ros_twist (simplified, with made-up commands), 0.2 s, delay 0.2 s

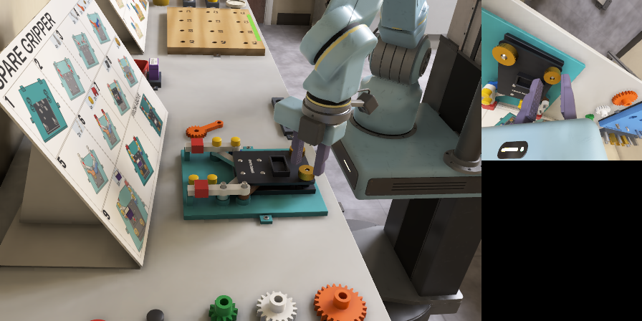R 362 419 914, 0 0 -100, -67 74 0, 31. Camera 583 1030 1337, -14 -82 -55, -99 12 7

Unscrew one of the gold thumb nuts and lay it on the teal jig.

twist: {linear: {x: 0.011, y: 0.002, z: -0.034}, angular: {x: 0.01, y: 0.00, z: -0.94}}
gripper: {position: 0.031}
